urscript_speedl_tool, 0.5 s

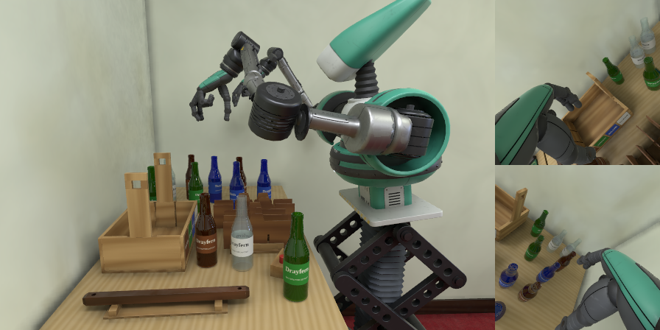R 9 38 1354, 0 100 0, -100 0 -3, 96, tips 15 -12 123, 23 106 124, 6 106 125, -10 40 66, -21 39 60. L -105 65 980, -1 100 -3, 98 0 -21, 68, tips 15 -4 124, 24 -85 126, 6 -89 125, -10 -40 66, -21 -39 60. Base. Camera 1238, 0 21 98, 100 1 0

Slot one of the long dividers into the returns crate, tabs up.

speedl(in_tool([0.000, 0.000, 0.000, 0.00, 0.00, 0.00]), a=5) # right
rq_move(0) # right
set_thumb([0.000, 0.000, 0.000]) # right
set_index([0.000, 0.000, 0.000]) # right
set_middle([0.000, 0.000, 0.000]) # right
set_ring([0.000, 0.000, 0.000]) # right
set_little([0.000, 0.000, 0.000]) # right
speedl(in_tool([0.064, 0.056, 0.131, 0.03, -0.07, 0.67]), a=5) # left
rq_move(186) # left
set_thumb([0.000, -0.032, 0.000]) # left
set_index([0.000, 0.032, 0.000]) # left
set_middle([0.000, 0.039, 0.000]) # left
set_ring([0.000, 0.000, 0.000]) # left
set_little([0.000, 0.000, 0.000]) # left
set_base([0.000, 0.000, 0.000])
